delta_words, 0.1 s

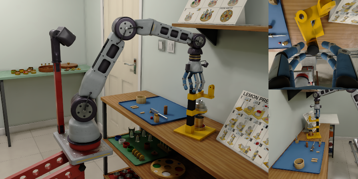R 317 359 1354, 0 100 -1, 48 -1 -88, 46, tips 18 -31 147, 18 31 147, -18 31 147, -18 -31 147. Base. Camera 1449, 0 26 96, 100 -1 0

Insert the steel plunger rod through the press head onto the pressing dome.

R up 2t500500500i500500500m500501500r500500500 B500500500
